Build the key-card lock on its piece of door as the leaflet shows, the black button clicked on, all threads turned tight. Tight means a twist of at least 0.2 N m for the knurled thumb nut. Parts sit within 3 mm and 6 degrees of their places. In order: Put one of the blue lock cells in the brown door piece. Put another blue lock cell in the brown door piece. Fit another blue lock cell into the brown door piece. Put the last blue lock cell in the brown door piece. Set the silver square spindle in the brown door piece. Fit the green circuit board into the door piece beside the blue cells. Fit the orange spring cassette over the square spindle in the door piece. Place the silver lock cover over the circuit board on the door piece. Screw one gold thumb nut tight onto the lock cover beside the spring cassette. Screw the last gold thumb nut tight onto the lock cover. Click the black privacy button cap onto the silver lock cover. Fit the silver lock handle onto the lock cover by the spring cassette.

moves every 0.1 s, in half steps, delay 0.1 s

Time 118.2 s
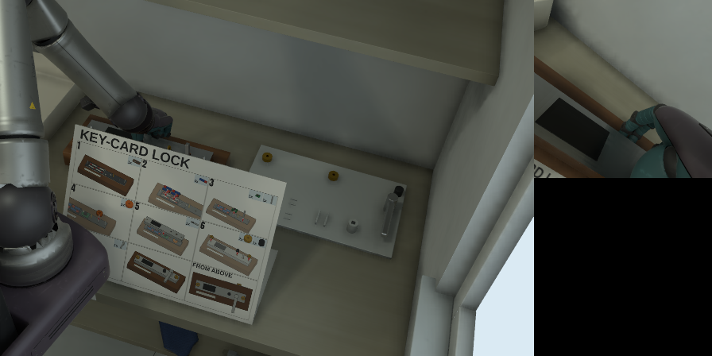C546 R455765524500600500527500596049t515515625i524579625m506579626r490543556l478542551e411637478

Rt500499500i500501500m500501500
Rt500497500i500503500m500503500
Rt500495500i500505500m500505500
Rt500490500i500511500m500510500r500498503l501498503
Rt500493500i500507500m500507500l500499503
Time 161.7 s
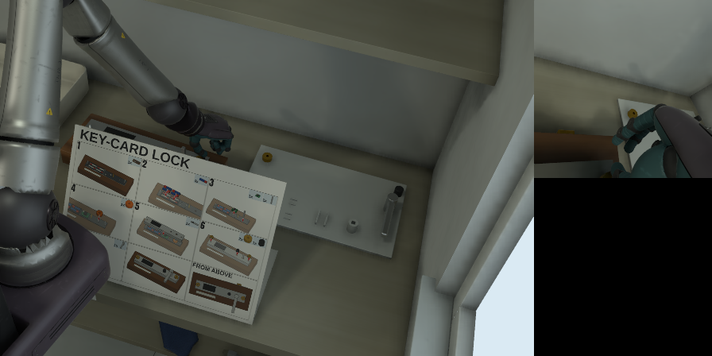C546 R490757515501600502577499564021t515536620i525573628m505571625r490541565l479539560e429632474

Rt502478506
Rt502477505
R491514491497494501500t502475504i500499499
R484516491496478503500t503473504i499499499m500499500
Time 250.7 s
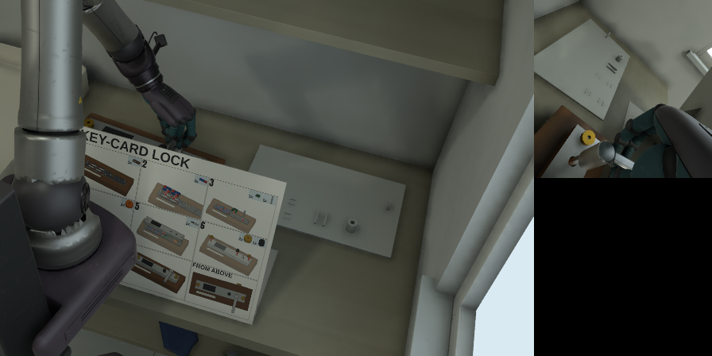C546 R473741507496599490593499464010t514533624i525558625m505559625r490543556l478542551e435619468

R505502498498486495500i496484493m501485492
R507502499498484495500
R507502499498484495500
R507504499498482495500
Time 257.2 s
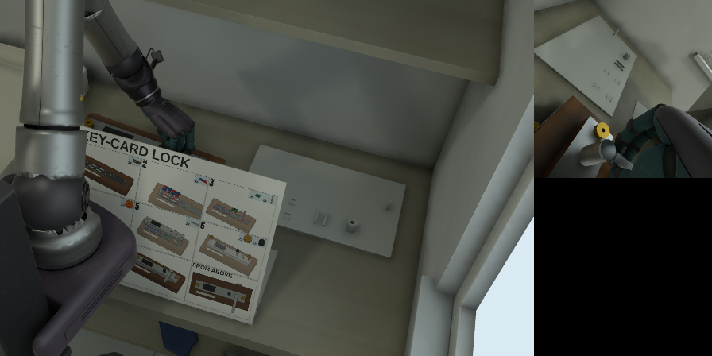C546 R473752507498599485594497467010t513533624i524558625m504558625r490543556l478542551e434626477

R501504498t502532486
hold
hold
R499500497500506500500
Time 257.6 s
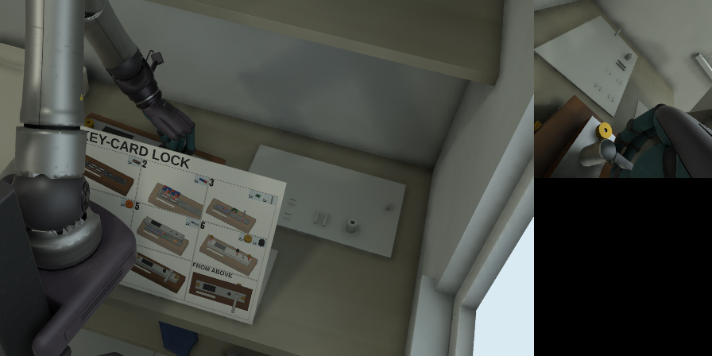C546 R473753507499599485595496468010t513533624i524558625m504558625r490543556l478542551e434626478

R499500497500514500500
hold
hold
hold
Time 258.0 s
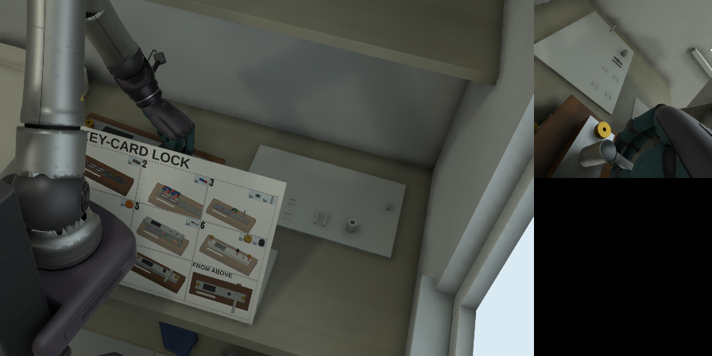C546 R473753507498599485593496463010t512533624i524557625m504558625r490543556l478542551e434627478

Rt504532486
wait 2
Rt502517494i498492497m501491496
Rt499500500i500499500m500499500
Rt500498500i500502500m500502500
Rt500497500i500504500m499504500
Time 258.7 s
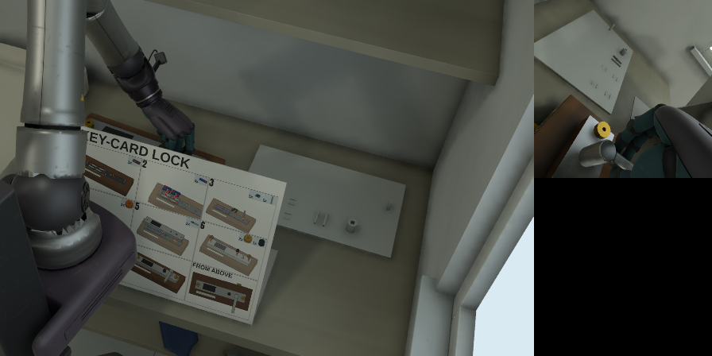C546 R473753507498599485592496462011t512532624i523558625m505559625r490543556l478542551e434627478

Rt501491500i500511500m500511500r500499502l500499501
Rt502484500i500518500m501517500r501497503l501497503
Rt502488500i500514500m501513500r500498506l501498506
Rt502494500i500507500m501507500r500499504l501499504
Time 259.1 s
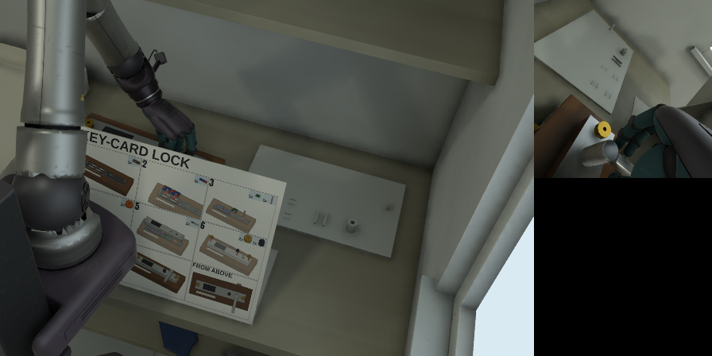C546 R473753508498599485593496462032t513523625i523569625m504570626r490541557l478541552e434627479

Rm501501500r500500503l500500502
Rt501501500r500500502l500500502
R501488498t500501500r500500502
R501470498r500500502
R492448498504500502500r500500502l500500502
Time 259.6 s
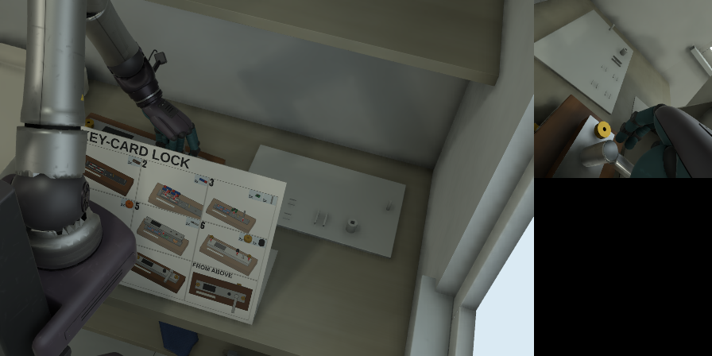C546 R473753507498599485593496462044t515517624i523576625m506576625r490540563l478540557e434627478

R477430497507498499500r500500502
R456426497514494499500r500500502l501500501
R437436498520490497500
R433452498520488497500l501499501
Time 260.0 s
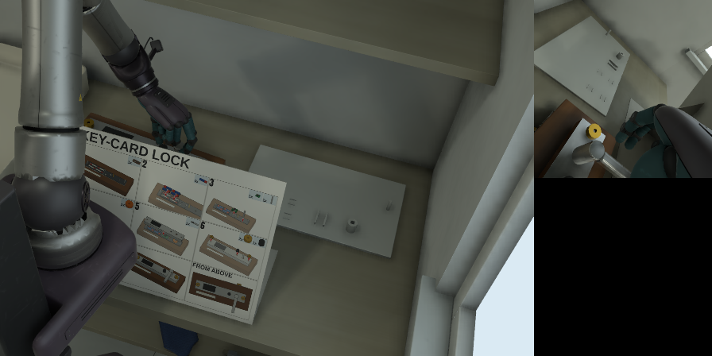C546 R470744508498599488593498463044t515517624i523576625m506576625r490540565l478540559e433621471

R437468498519490499500
R454478498514492499500
hold
hold
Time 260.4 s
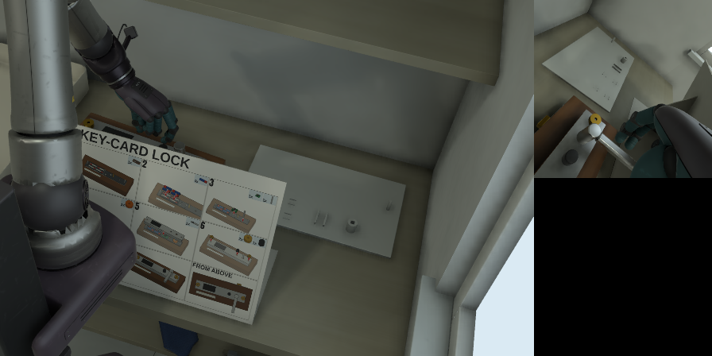C546 R460738508500600498595500468044t515517624i523576625m506576625r490540566l479539560e430616462

hold
hold
R479488500500498500500
R456474501500494500500
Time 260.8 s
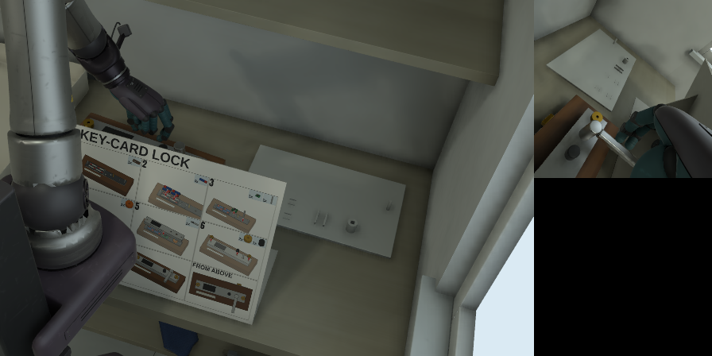C546 R459737508500600500595500469044t515517624i523576625m506576625r490540566l479539560e429615461

R425456505500490500500e478486465
R401442506500488500500
R390436506500486500500
R390436506500486500500
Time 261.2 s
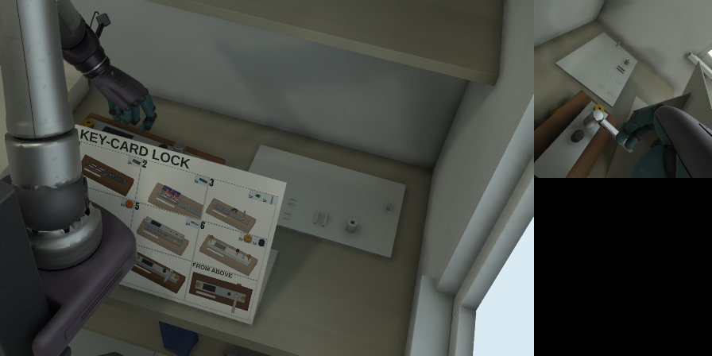C546 R447730509500600500597500474044t515517624i523576625m506576625r490540566l479539560e427613456

R402444504500488500500
R421454503500490500500
R449470502
hold
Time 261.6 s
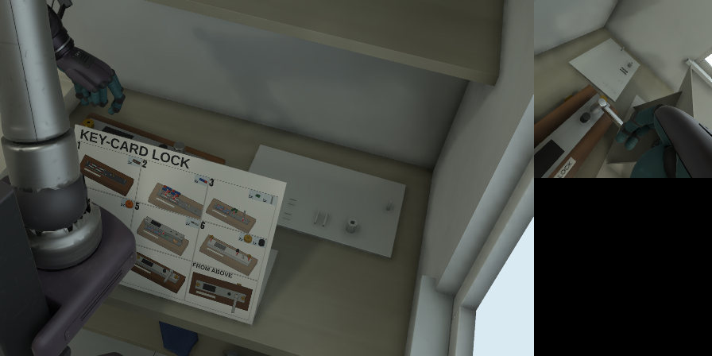C546 R432722511501600500598499480044t515517624i523576625m506576625r490540566l479539560e425611451

hold
hold
hold
R501498498
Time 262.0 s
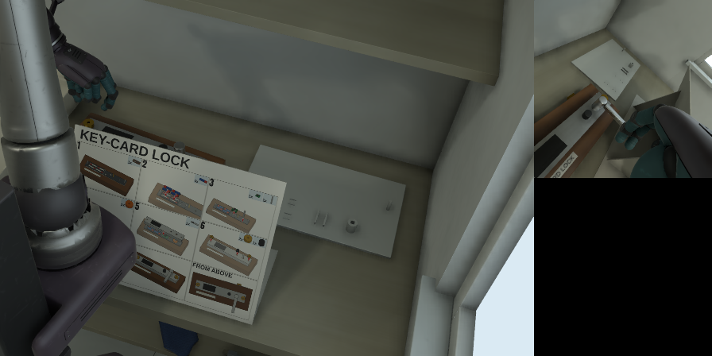C546 R430721511500600500598500481044t515517624i523576625m506576625r490540566l479539560e424611450

hold
hold
hold
hold
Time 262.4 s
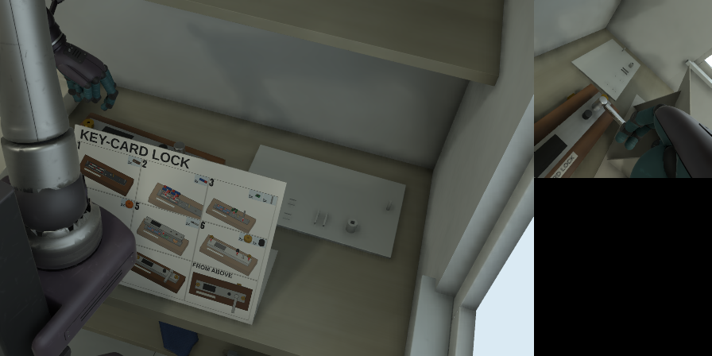C546 R430721511500600500598500481044t515517624i523576625m506576625r490540566l479539560e424611450

hold
hold
hold
hold
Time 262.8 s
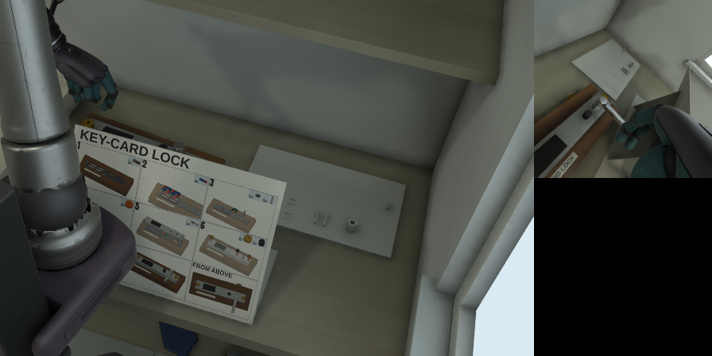C546 R430721511500600500598500481044t515517624i523576625m506576625r490540566l479539560e424611450

done
